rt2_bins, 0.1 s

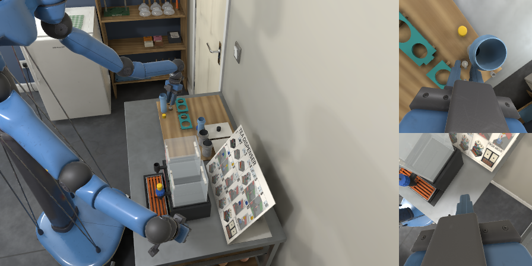R 684 -332 200, 24 52 -82, 91 -42 0, 0. L 451 521 64, -16 -27 -95, -87 50 0, 24. Base. Camera 785 -861 1194, -8 71 -70, 99 14 3

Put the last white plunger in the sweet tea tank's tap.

0 128 128 128 128 128 128 255 128 128 128 128 128 128 191 128 128 128
